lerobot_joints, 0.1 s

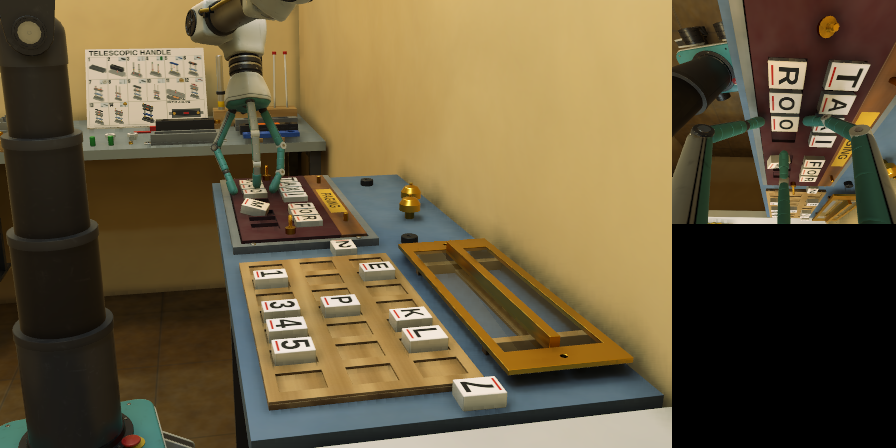R joints 60 9 -109 103 64 -99 141, 346 2 40, -6 -40 -91, 80 -57 20, 64, tips 0 -40 200, 35 19 200, -30 17 200. Torso joints 525. Base. Camera 26 -1263 360, 34 90 -29, 94 -35 0
{"j1.pos": 60.3, "j2.pos": 8.8, "j3.pos": -108.6, "j4.pos": 103.0, "j5.pos": 63.8, "j6.pos": -99.4, "j7.pos": 140.6, "grip.pos": 36, "thumb_x.pos": 0.0, "thumb_y.pos": -40.5, "thumb_z.pos": 200.1, "index_x.pos": 35.2, "index_y.pos": 19.0, "index_z.pos": 200.0, "middle_x.pos": -29.6, "middle_y.pos": 16.9, "middle_z.pos": 199.6, "t1.pos": 525.0, "forward.pos": 0.0, "left.pos": 0.0, "turn_left.pos": 0.0}

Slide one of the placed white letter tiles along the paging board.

{"j1.pos": 61.2, "j2.pos": 14.9, "j3.pos": -105.7, "j4.pos": 109.7, "j5.pos": 65.2, "j6.pos": -99.2, "j7.pos": 142.1, "grip.pos": 26, "thumb_x.pos": 0.0, "thumb_y.pos": -29.5, "thumb_z.pos": 198.1, "index_x.pos": 23.2, "index_y.pos": 14.0, "index_z.pos": 198.0, "middle_x.pos": -21.6, "middle_y.pos": 11.9, "middle_z.pos": 197.6, "t1.pos": 525.1, "forward.pos": 0.1, "left.pos": 0.0, "turn_left.pos": 0.0}
